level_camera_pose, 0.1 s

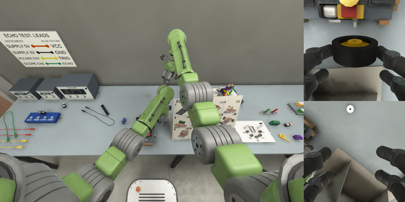R 119 517 583, 0 100 0, 68 0 74, 57, tips 19 -37 146, 18 37 146, -18 37 146, -18 -37 146. L 70 714 412, 0 100 -1, 1 1 100, 50, tips 19 33 146, 18 -33 148, -18 -44 147, -18 45 147. Base. Head 0 52. Camera 1604, 0 79 62, 100 0 0
R530629396500600500568500574057t500500500i500500500m500500500r500500500 L517678353500600499501501600050t500500500i500500500m500500500r500500500 B500500500 E500500

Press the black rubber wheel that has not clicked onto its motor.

Ri500501500m500501500 L517685353500600500502500600035t500492499i500510498
